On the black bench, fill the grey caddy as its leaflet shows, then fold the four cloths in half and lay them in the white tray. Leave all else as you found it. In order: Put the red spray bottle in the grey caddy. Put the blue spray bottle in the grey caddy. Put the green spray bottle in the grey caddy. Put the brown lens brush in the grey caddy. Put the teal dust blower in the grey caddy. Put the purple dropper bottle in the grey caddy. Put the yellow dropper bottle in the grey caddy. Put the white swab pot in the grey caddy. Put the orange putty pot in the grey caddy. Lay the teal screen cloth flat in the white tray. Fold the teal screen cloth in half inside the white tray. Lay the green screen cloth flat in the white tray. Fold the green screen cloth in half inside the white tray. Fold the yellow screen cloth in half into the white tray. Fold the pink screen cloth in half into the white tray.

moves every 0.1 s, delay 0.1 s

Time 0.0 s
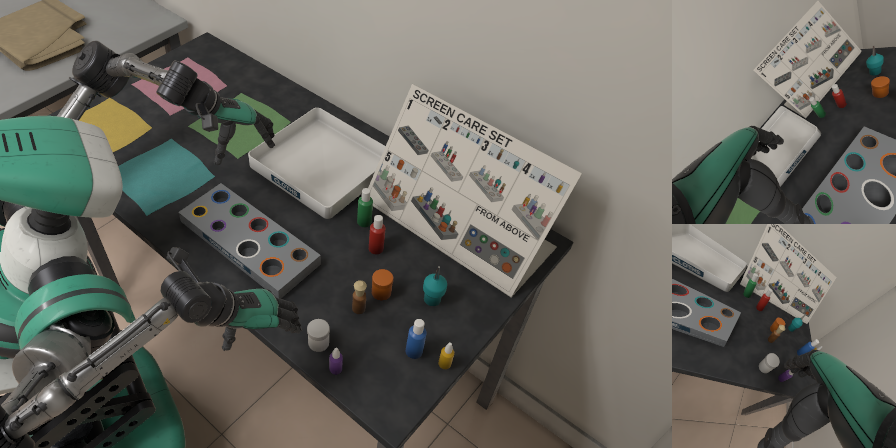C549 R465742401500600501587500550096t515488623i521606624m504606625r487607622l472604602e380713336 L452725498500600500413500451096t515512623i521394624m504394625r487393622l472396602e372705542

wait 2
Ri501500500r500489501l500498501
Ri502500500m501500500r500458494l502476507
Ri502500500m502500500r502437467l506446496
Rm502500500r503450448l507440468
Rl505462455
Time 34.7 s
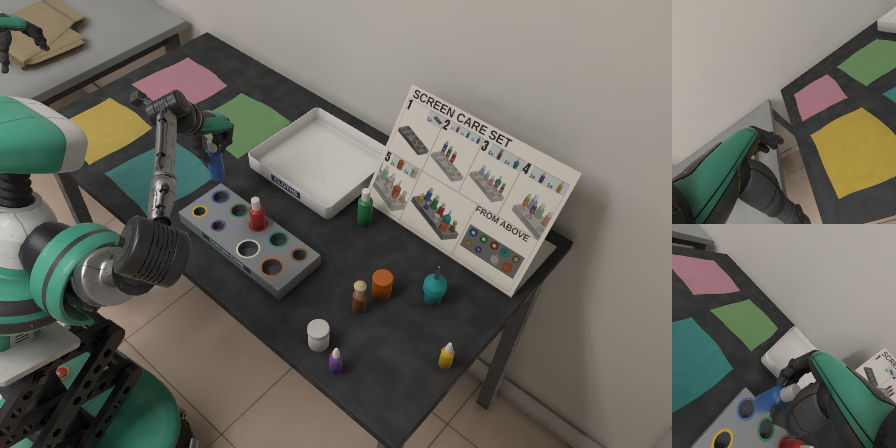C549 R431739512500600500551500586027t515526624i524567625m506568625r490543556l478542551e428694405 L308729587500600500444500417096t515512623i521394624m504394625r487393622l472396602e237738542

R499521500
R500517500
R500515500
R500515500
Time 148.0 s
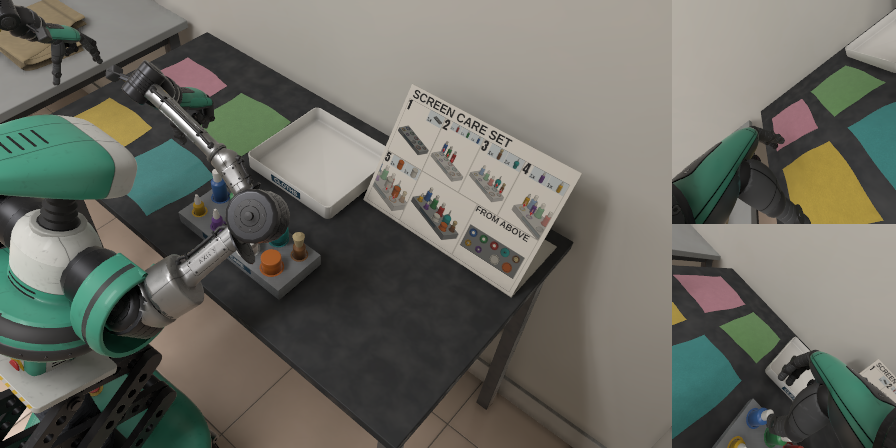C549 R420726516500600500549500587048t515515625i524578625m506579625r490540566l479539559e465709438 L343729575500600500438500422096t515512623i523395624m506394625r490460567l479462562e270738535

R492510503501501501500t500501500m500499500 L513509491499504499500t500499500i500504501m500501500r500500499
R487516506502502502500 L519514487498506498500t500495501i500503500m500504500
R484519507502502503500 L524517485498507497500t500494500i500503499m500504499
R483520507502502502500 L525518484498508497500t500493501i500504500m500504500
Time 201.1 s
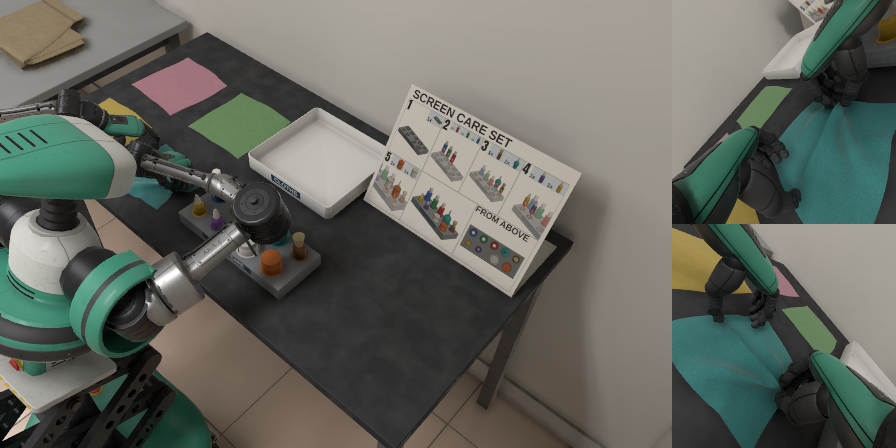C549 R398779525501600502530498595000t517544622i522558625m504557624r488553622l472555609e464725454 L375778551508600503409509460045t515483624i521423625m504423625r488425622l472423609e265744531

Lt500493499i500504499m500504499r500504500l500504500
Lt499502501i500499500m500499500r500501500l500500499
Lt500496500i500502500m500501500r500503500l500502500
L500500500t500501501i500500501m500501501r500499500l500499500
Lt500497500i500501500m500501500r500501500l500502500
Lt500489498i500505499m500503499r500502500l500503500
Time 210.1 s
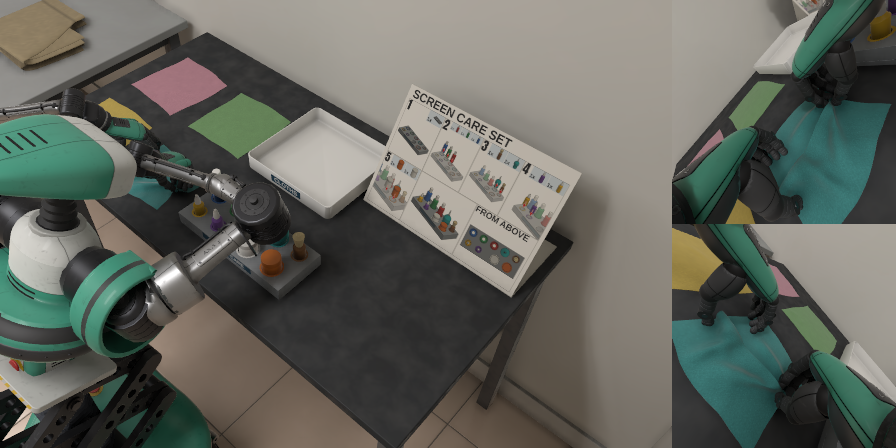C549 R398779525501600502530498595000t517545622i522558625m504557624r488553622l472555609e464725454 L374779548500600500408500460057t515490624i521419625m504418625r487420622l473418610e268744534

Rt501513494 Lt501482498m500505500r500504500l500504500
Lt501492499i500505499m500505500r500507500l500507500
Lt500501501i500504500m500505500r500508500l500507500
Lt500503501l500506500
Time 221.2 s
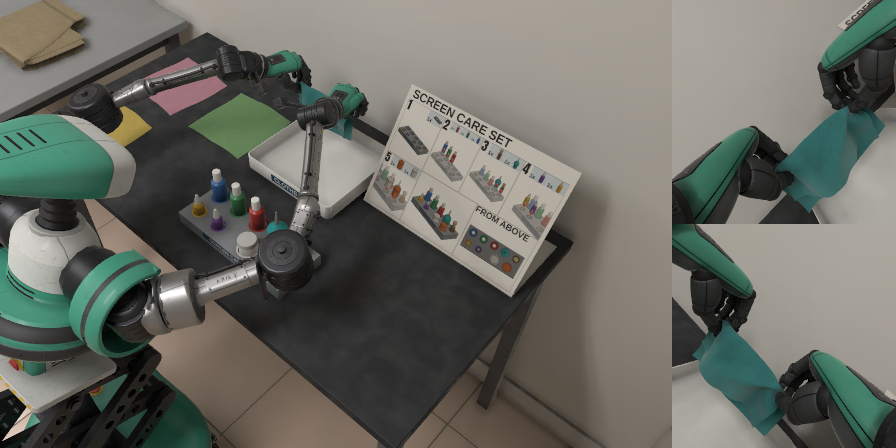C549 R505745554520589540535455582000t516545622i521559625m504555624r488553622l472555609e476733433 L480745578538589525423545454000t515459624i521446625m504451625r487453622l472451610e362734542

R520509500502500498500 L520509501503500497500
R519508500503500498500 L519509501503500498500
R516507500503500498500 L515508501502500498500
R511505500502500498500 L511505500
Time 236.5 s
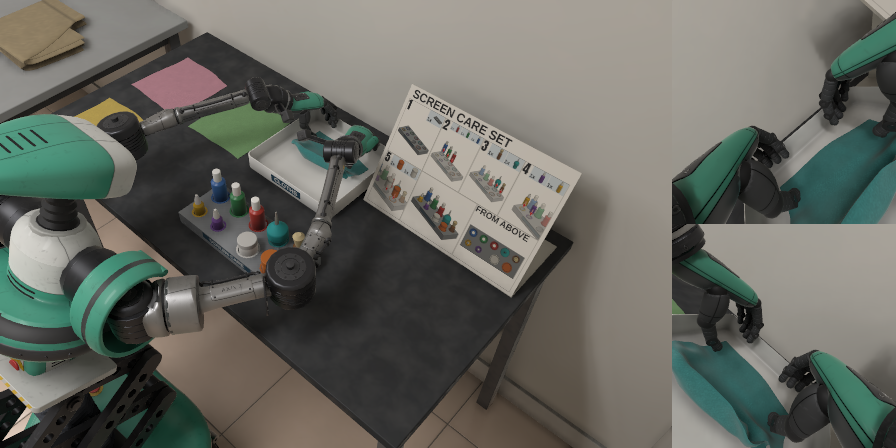C549 R510774550502595532541470586044t515517624i521576626m504576625r487577622l472579610e478745431 L491774574532594506420531449044t515483624i521424625m504423625r487423622l472421610e377743529

R500503500 L500504500
R500502500 L500503500
hold
hold
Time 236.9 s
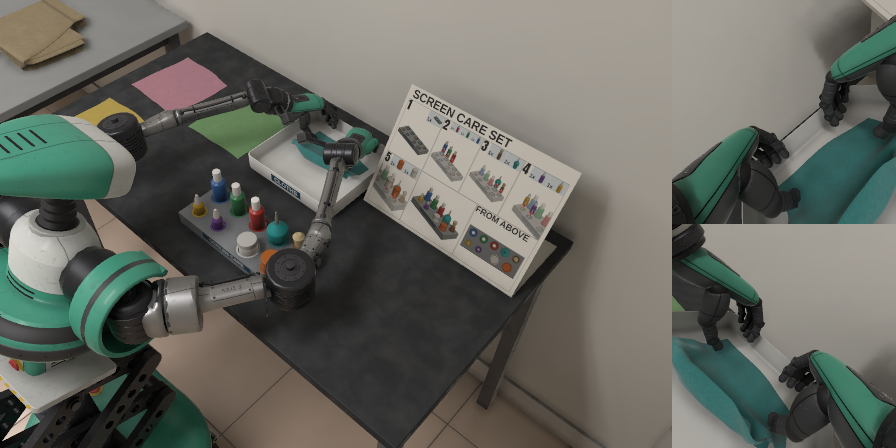C549 R510775549503595532541469586044t515517624i521576626m504576625r487577622l472579610e478745431 L491774573533594507420531449044t515483624i521424625m504424625r487423622l472421610e376744530

hold
L498500500
L495498499
R500500500 L494498498
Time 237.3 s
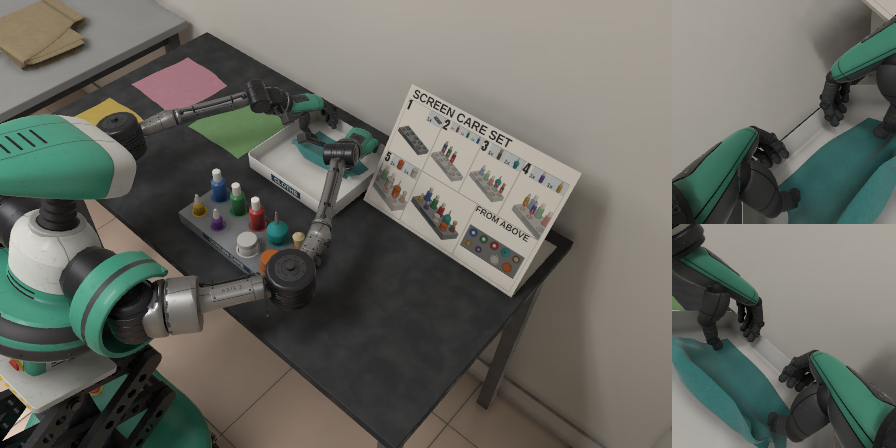C549 R510776549502595532541469586044t515517624i521576626m504576625r487577622l472579610e478746431 L491775573533594507420531449044t515483624i521424625m504424625r487423622l472421610e376744530

L493498498
L495501498500500500500
L498503499
hold
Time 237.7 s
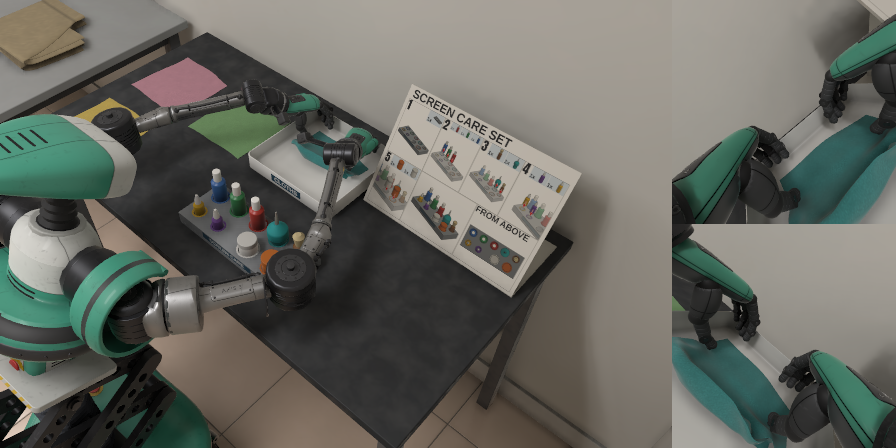C549 R510775549503595532541469586044t515517624i521576626m504576625r487577622l472579610e478746431 L489775573532594507420531449044t515483624i521424625m504423625r487423622l472421610e372744535

L500501499
hold
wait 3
R500500500 L500501500
R500501500
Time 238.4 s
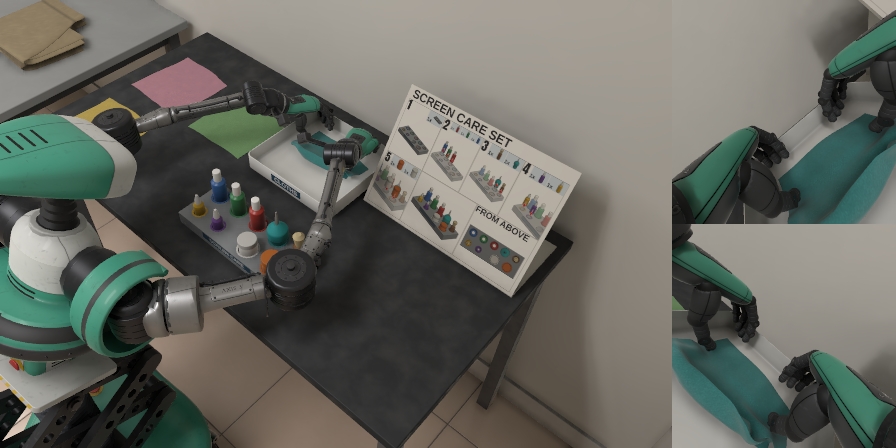C549 R510776549502595532541469586044t515517624i521576626m504576625r487577622l472579610e478746431 L489775573532594506420531449044t515483624i521424625m504423625r487423622l472421610e372745535

R500501500499500501500 L500502500499500501500
R500501500 L500503500
L500503500
hold
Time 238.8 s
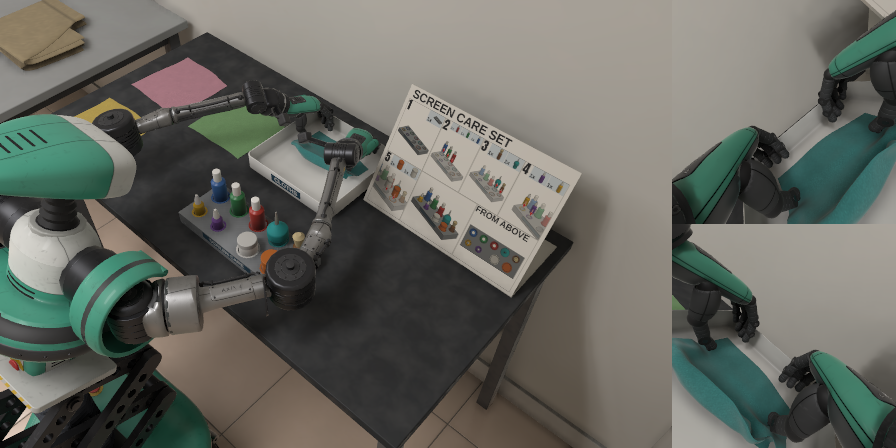C549 R510776549502595532541471586044t515517624i521576626m504576625r487577622l472579610e478746431 L489776573532595505419530449043t515482624i521424625m504423625r487423622l472421610e373744534

hold
R499501500499499500500 L500502500500500501500t500502501
R498501499 L499502499
R498501498498499501500 L499502498499501501500t500503501
R497501497497499501500 L498502497498502502500t500504501
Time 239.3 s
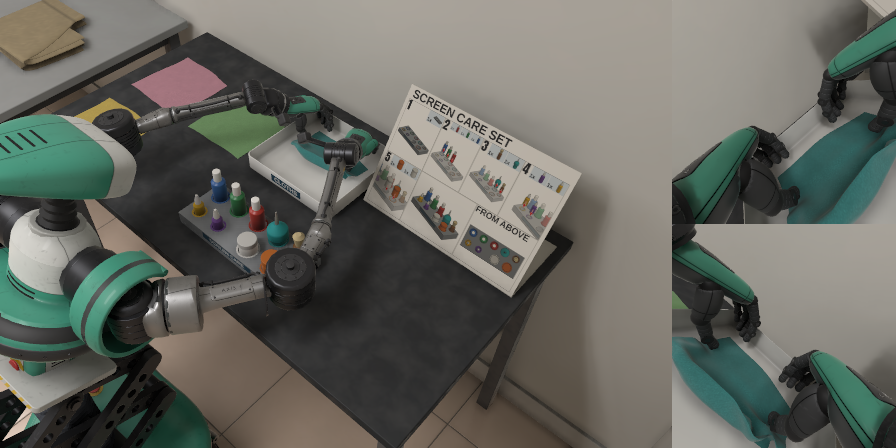C549 R509776549501595531541472587043t515518624i521576626m504576625r487577622l472579610e478746431 L488776572530595505419529449041t515480624i521424625m504423625r487423622l472421610e373744534

R496501497497499501500 L497502495498502503500t500505500
R496501496497499502500t501498501 L497502494498501503500t500506500
R496501496496499502500 L497502495498501503500t500506500
R495501496496498502500 L496502495498502504500t500506500
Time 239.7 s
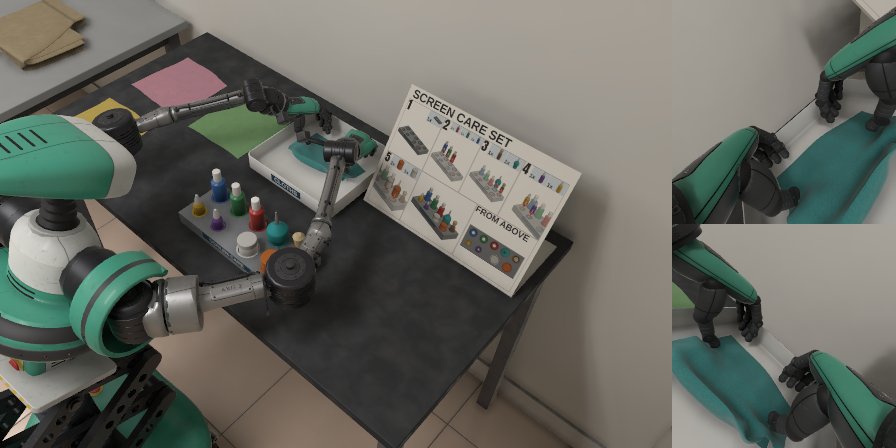C549 R508777548499596527540476588043t515518624i521576626m504576625r487577622l472579610e478745431 L487776571527596502417524450042t515481624i521424625m504423625r487423622l472421610e373744534

R495502496496498502500t500498500 L496502494498502504500
R496502495496499502500 L497502494498501504500e501495499
R497502496497499501500t499497500 L498502495498501503500t500504501e501494499
R498501498498499501500 L498502497499501502500e500496500
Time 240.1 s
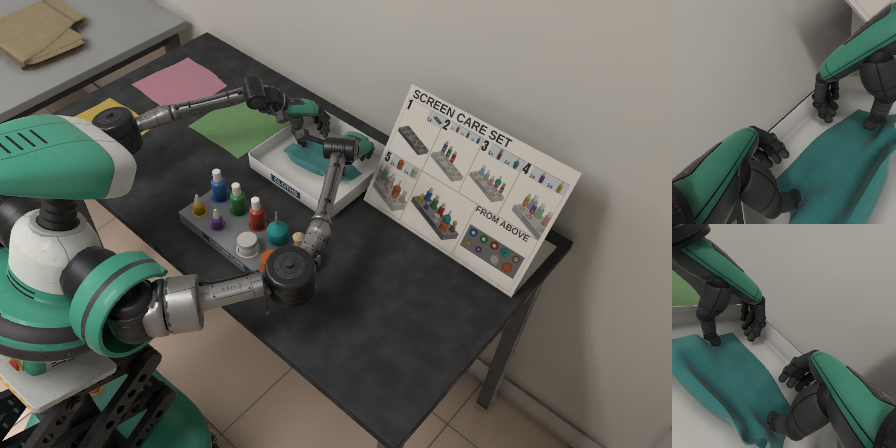C549 R505777545495598520538483591042t516518624i521576626m504576625r487577622l472579610e478745432 L485776568521598498415517451045t515484624i521424625m504423625r487423622l472421610e373743533

R499501499
hold
Rt500497500
R500501500
L500502500500500500500t500502500
R499501499499500500500 L500503499499500501500
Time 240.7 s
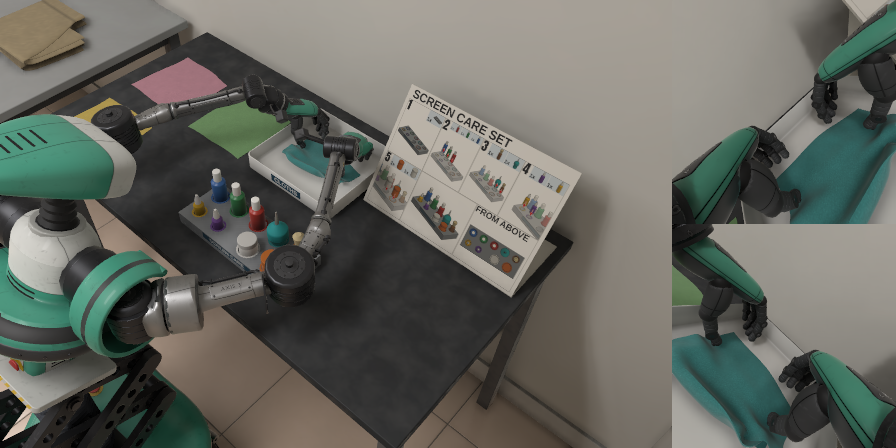C549 R505777545495598519538485591044t515517624i521576626m504576625r487577622l472579610e478744432 L485776567520598497414516451045t515484625i521424625m504423625r487423622l472421610e373741533

R499501498498500500500 L499503498499501502500
R497502497497499501500 L498503496499501503500
R496502496496499502500t499499501 L497503495498501503500t501503500
R496502496496499502500 L497503495498501504500
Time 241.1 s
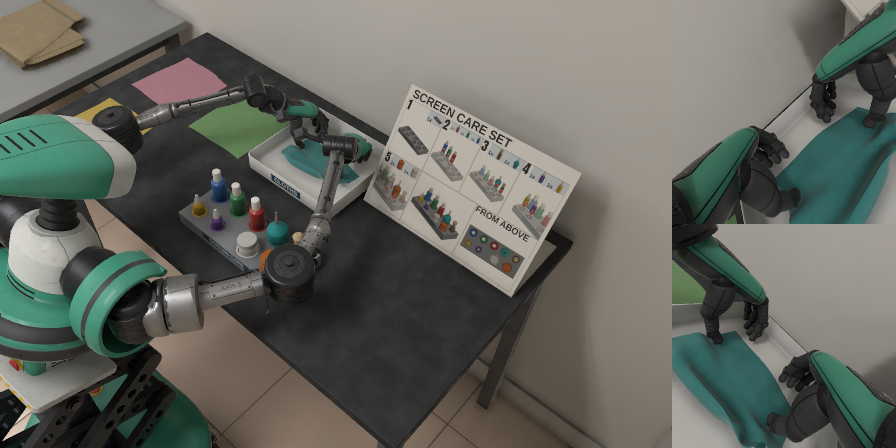C549 R504777544493599515537488592044t515517624i521576626m504576625r487577622l472579610e478744432 L484777566516599495413512452044t515482624i521424625m504423625r487423622l472421610e374741532

R496502496496499502500 L497503495498501504500
R496503496496499502500 L497503495498501504500
R495503496496499501500t500498500 L497503495498502504500
R496503497496499501500 L497503496498501503500
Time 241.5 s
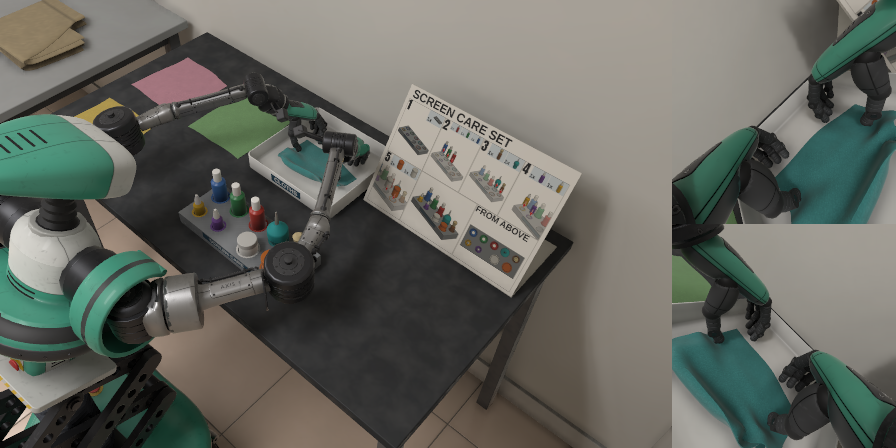C549 R502778542491599510536494593044t515517625i521576626m504576625r487577622l472579610e477743433 L482777564511599492412506453045t515483624i521424625m504423625r487423622l472421610e375740531

R497503498497499501500t500498499 L498503497499501502500
Lt500502500
L500502499500500501500m500501500
R500501500t501499500 Lt499501501
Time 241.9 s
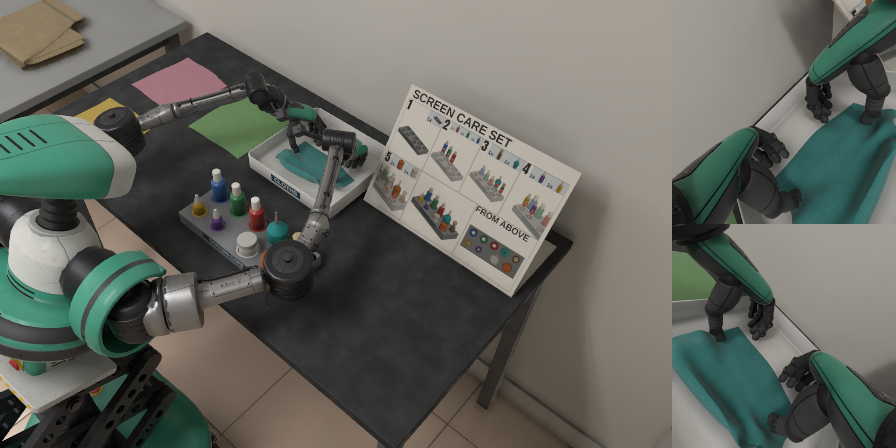C549 R501778541489599505535499594044t515517624i521576626m504576625r487577622l472579610e477743434 L481778563508599491411503454046t516484624i521424625m504423625r487423622l472421610e376740530

Rm501501500
Rt500502500i500498500m501499500r500498500l500499500 Lt499498500i500502500m500503500r500502500l500501500
Rt500503500m500499500r500494500l500493500 L500503501499500500500t500496499m500501500r500506500l500506500
R501501500t500509499i499495499m500498500r500494500 L500503501499500501500t500491498i499505499m500502499r500507500l500507500
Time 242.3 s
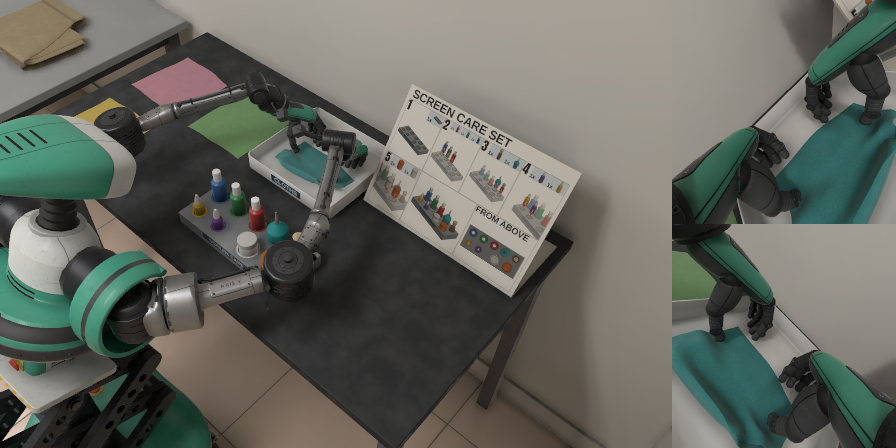C549 R501778541490599506535498594044t515517624i521576626m504576625r487577622l472579610e477743434 L481777563507599491411502454044t515484625i521424625m504424625r487423622l472421610e376740530

R501501500499500500500t501516497i499492498m500496499r500495500 Lt501484497i499508499m500504499
Rt501520496i499489498m500494499r500497500l500498500 Lt501480496i500510498m500506499
R500501500t501516496m500494499r500497500l500497500 L499502501499500501500t501484496i500509498m500506499r500502500l500502500
Rt499490503i501505502m500500502r500503500l500503500 Lt499511502i500495501m500500501r500497500l500497500
